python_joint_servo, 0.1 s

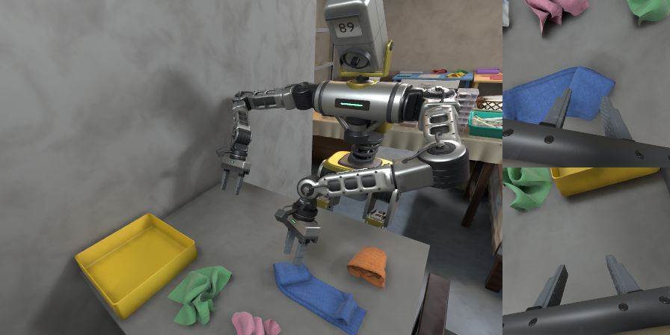R joints 65 78 -85 123 50 -56 53, 436 -311 136, 50 4 -86, 7 -100 0, 60. L joints 81 18 -105 86 61 -64 51, 521 37 84, 36 -5 -93, -44 -89 -13, 44. Torso joints 448. Base. Camera 943 330 637, -63 -63 -45, -68 73 -8
right.servo_j([1.140, 1.355, -1.491, 2.143, 0.881, -0.976, 0.920])
right.gripper.move(0.060)
left.servo_j([1.407, 0.316, -1.825, 1.500, 1.058, -1.111, 0.885])
left.gripper.move(0.044)
torso.move(0.448)
base.move(0.000, 0.000, 0.000)

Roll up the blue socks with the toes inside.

right.servo_j([1.140, 1.354, -1.491, 2.143, 0.881, -0.977, 0.921])
left.servo_j([1.399, 0.343, -1.809, 1.479, 1.106, -1.066, 0.794])
